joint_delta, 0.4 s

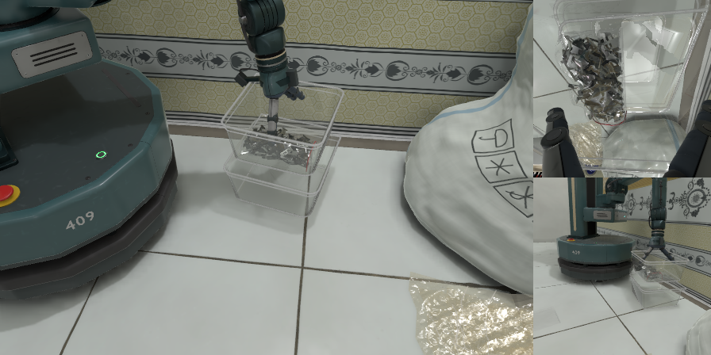R joints 43 -19 59 115 71 -12 -127, 435 -259 187, 7 -24 -97, 85 52 -6, 106, tips 0 -79 114, 10 91 104, -10 91 103. Torso joints 122. Camera -22 -794 710, 43 57 -70, 79 -61 -1

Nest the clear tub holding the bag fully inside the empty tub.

R497500500500501500500500t500470452i500519463m500518464
